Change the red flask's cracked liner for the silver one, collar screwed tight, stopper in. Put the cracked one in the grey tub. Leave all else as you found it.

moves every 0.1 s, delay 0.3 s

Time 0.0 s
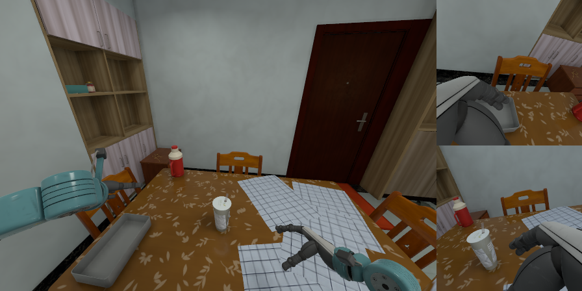C522 R551616326419556518523503597096t515488623i521606624m504606625e598613226 L425579346531554578592463488096t515512623i521394624m504394625e374562272 E514522

hold
E506510
E519536
E537569
E551596
E557606
E552595
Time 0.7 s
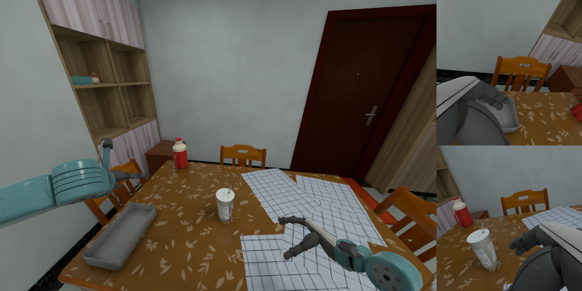C530 R558613322420556523530503595096t515488623i521606624m504606625e598610219 L433576351537554576591463482096t515512623i521394624m504394625e377559281 E518529

E536566
hold
hold
hold
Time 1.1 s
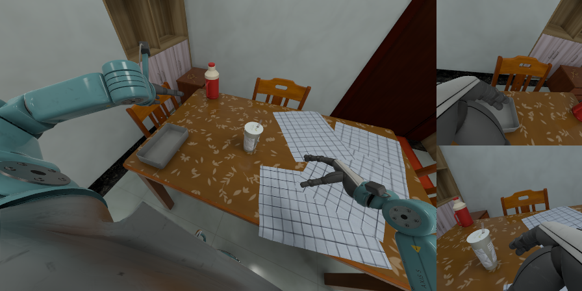C553 R577604311427556540550503587096t515488623i521606624m504606625e594602202 L462567367552554566585463462096t515512623i521394624m504394625e392550310 E531553

hold
hold
hold
hold
E491499
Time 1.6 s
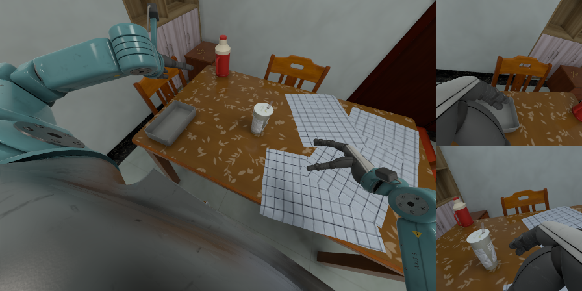C556 R579604310428556542552503585096t515488623i521606624m504606625e593601200 L466566368554554565584463460096t515512623i521394624m504394625e394549314 E532556

E470495
E441490
E409485
E382480
E361477
E348475
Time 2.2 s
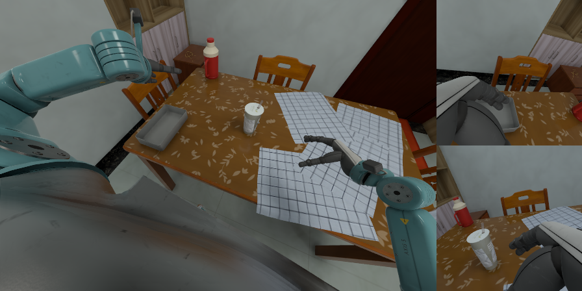C555 R566604321423556530538503592096t515488623i521606624m504606625e597601214 L445567361544554572589463474096t515512623i521394624m504394625e383549296 E523555

E344474
E349475
E364477
E387481
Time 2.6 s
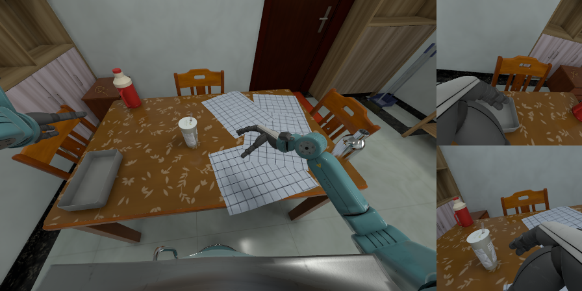C549 R504606341419556481479503598096t515488623i521606624m504606625e589603271 L381569305495554584588463529096t515512623i521394624m504394625e367551216 E488549

E416486
E449492
hold
hold
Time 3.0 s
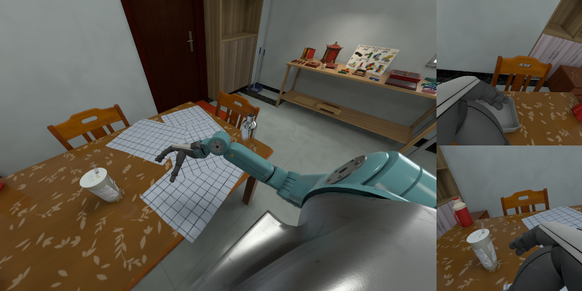C543 R442608323443556440429503570096t515488623i521606624m504606625e552605312 L359571226449554568558463573096t515512623i521394624m504394625e396553144 E455543

hold
hold
hold
hold
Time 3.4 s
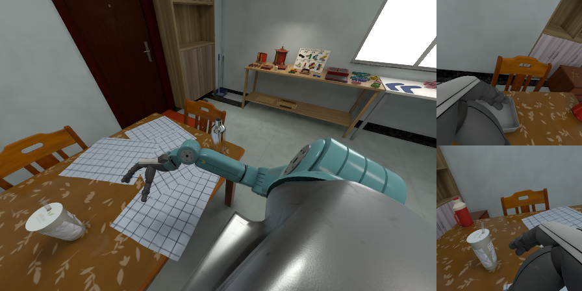C542 R431608315451556433421503561096t515488623i521606624m504606625e542605318 L361571208441554561548463579096t515512623i521394624m504394625e407554131 E448542

E501500
E511499
E530499
E556498
E584497
E610496
E632495
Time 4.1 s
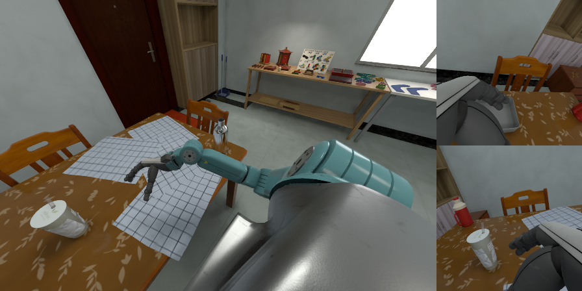C542 R437608320446556437425503566096t515488623i521606624m504606625e548606314 L359571218446554565554463576096t515512623i521394624m504394625e401554138 E452542

E650495
E662495
E669494
E669494
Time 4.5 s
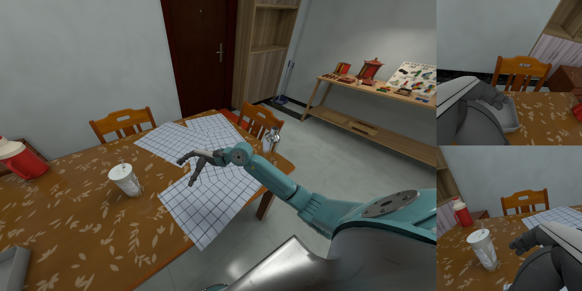C541 R487609339423556469465503594096t515488623i521606624m504606625e582606282 L371572285482554583583463542096t515512623i521394624m504394625e370554195 E480541

E664494
E652495
E635495
E613496
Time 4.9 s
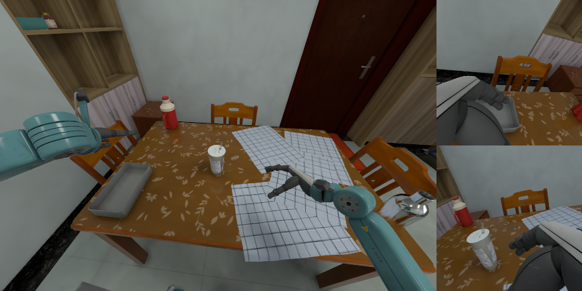C540 R565609319422556529537503593096t515488623i521606624m504606625e597606213 L443572357542554573590463475096t515512623i521394624m504394625e381555291 E522539

E587497
E558498
hold
hold
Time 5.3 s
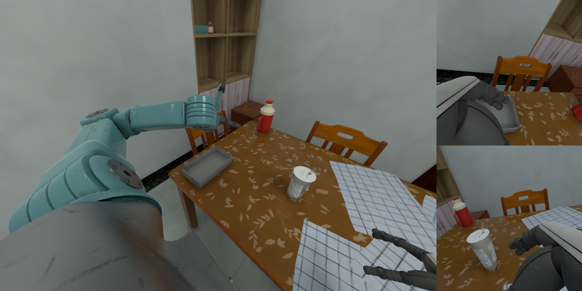C538 R604610268451556567582503557096t515488623i521606624m504606625e573607162 L523573368575554538561463430096t515512623i521394624m504394625e436555346 E555538

hold
hold
hold
hold
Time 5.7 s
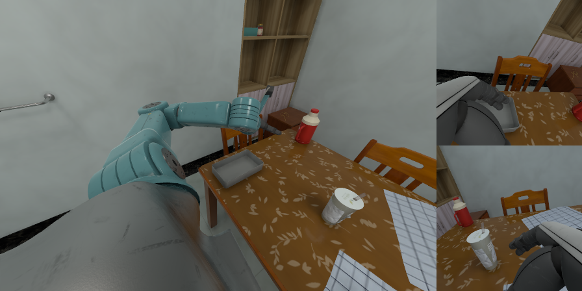C538 R609610253462556574589503545096t515488623i521606624m504606625e563607152 L544573363580554526550463422096t515512623i521394624m504394625e454555354 E564538

hold
Le500497500
Le498488501
Le498484501
Le497485501
Le499488500
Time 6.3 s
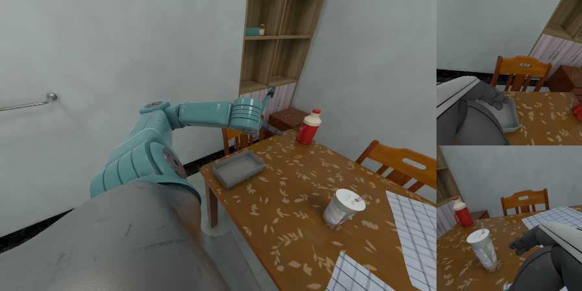C538 R609610252462556574590503544096t515488623i521606624m504606625e562607152 L544573362580554526550463422096t515512623i521394624m504394625e454553354 E564538

hold
Le498492501
hold
Le499494501
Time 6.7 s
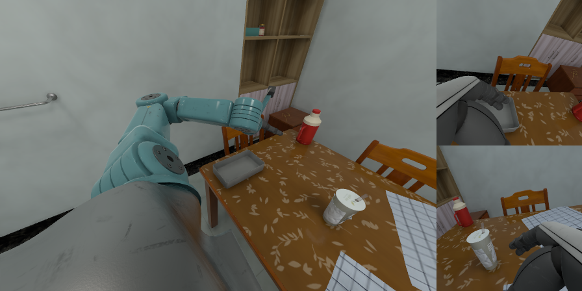C538 R609610252462556574590502544096t515488623i521606624m504606625e562607152 L544573362580553526550463422096t515512623i521394624m504394625e453549355 E564538

hold
Le499495501
hold
hold
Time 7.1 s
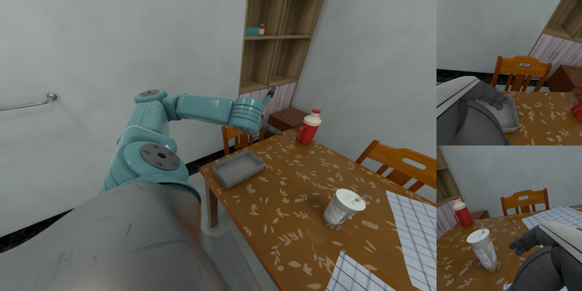C538 R609610252462556574590503544096t515488623i521606624m504606625e562607152 L544573362580553526550463422096t515512623i521394624m504394625e453546355 E564538

Le500498501
hold
hold
hold
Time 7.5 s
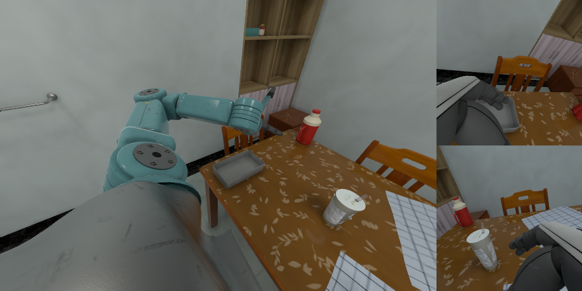C538 R609610252462556574590503544096t515488623i521606624m504606625e562607152 L544573362580554526550463422096t515512623i521394624m504394625e453545355 E564538

B500501500
B499506500
B498514500
B496523500
B495532499
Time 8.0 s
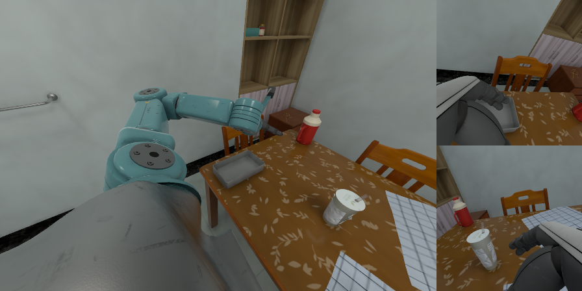C538 R609611252462556574590503544096t515488623i521606624m504606625e562607153 L544573363580554526550463422096t515512623i521394624m504394625e452545355 E564538

B494539499
B493545499
B492551500
B491556499
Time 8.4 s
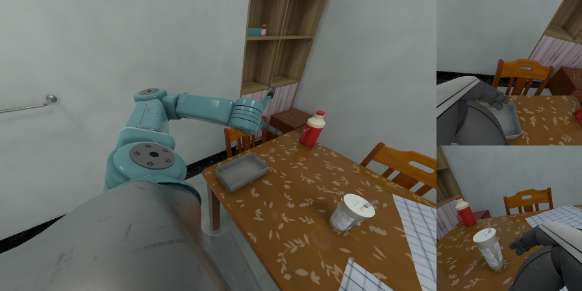C538 R609611252462556574590503545096t515488623i521606624m504606625e561607154 L544573363580554526550463422096t515512623i521394624m504394625e451545357 E564538

B490561499
B490564499
B490566499
B489568499
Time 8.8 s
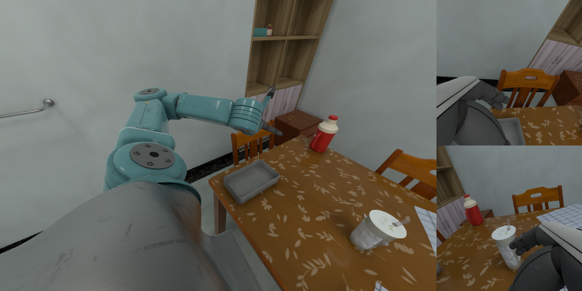C538 R609611252462556574590503545096t515488623i521606624m504606625e560607155 L544573363580554526550463422096t515512623i521394624m504394625e451545358 E564538

B489568499
B489567499
B490565499
B490563499
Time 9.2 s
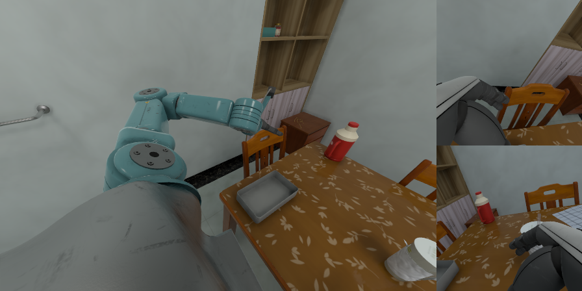C538 R609611252462556574590503544096t515488623i521606624m504606625e560607155 L544573363580554526550463422096t515512623i521394624m504394625e450545358 E564538

B491559499
B492554499
B493548499
B493542500
